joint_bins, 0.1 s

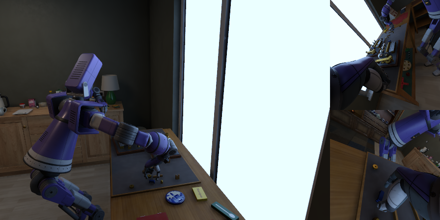R joints 104 89 -106 85 121 -85 -136, 280 -472 48, 1 0 -100, -53 84 0, 29, tips 15 17 124, 15 77 125, 6 44 75, -10 40 66. L joints 121 73 -95 68 128 -86 -87, 473 432 205, 0 0 -100, -17 99 0, 0, tips 15 -41 124, 23 -50 125, 6 -50 125, -10 -41 61. Torso joints 417. Base. Camera -410 -1273 748, 68 68 -27, 71 -70 0

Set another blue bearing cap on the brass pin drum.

125 125 127 125 129 131 125 76 128 128 128 128 128 128 128 128 128 128 128 128 128 128 128 128 128 128 128 0 128 128 128 128 128 128 128 128 128 128 128 128 128 128 128 128
